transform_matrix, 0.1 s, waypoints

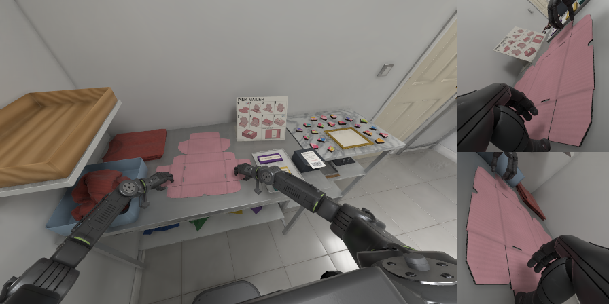R 579 -177 873, 33 10 -94, 65 69 31, 37, tips 12 14 104, 18 64 105, 3 64 105, -10 64 102, -23 66 92. L 606 189 873, 31 -15 -94, -54 78 -31, 35, tips 12 -16 104, 18 -64 105, 3 -64 105, -10 -64 102, -23 -66 92. Base. Camera 134 -17 1521, 69 -15 -71, -21 -98 0
right matrix: -0.678 0.654 0.334 0.579 0.716 0.691 0.099 -0.177 -0.166 0.307 -0.937 0.873; gripper: 0.037; thumb: 0.012 0.014 0.104; index: 0.018 0.064 0.105; middle: 0.003 0.064 0.105; ring: -0.010 0.064 0.102; little: -0.023 0.066 0.092
left matrix: -0.782 -0.538 0.314 0.606 -0.602 0.784 -0.154 0.189 -0.163 -0.310 -0.937 0.873; gripper: 0.035; thumb: 0.012 -0.016 0.104; index: 0.018 -0.064 0.105; middle: 0.003 -0.064 0.105; ring: -0.010 -0.064 0.102; little: -0.023 -0.066 0.092
base: 0.000 0.000 0.000

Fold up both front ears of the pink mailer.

right matrix: -0.675 0.657 0.335 0.575 0.718 0.689 0.094 -0.171 -0.169 0.305 -0.937 0.858; gripper: 0.038; thumb: 0.013 0.014 0.104; index: 0.018 0.064 0.106
left matrix: -0.781 -0.541 0.312 0.611 -0.604 0.781 -0.158 0.192 -0.158 -0.312 -0.937 0.857; gripper: 0.036; thumb: 0.012 -0.015 0.104; middle: 0.003 -0.063 0.105
base: 0.000 0.001 0.000
